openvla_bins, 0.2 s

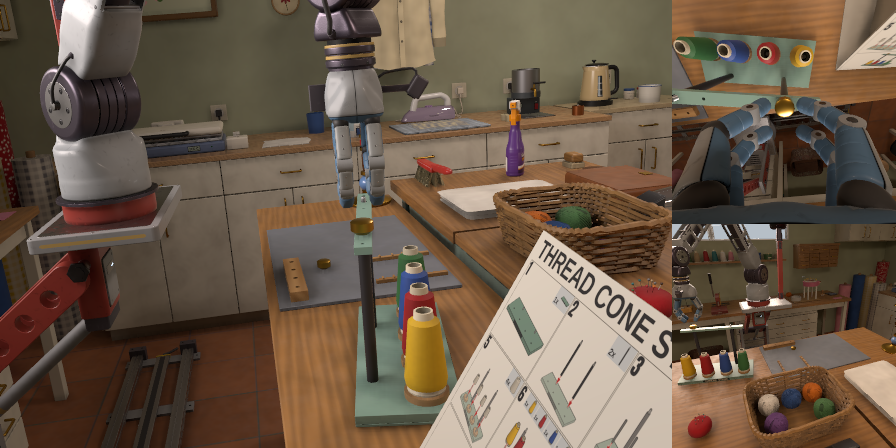R 30 -42 783, 8 96 26, 4 26 -96, 28, tips 19 -22 147, 18 22 147, -18 22 147, -18 -22 147. Base. Camera 458, -8 -96 -27

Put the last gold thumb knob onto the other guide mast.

124 102 133 127 112 123 56 128 128 128 128 128 128 128 128 128 128 128 128 128 128 128
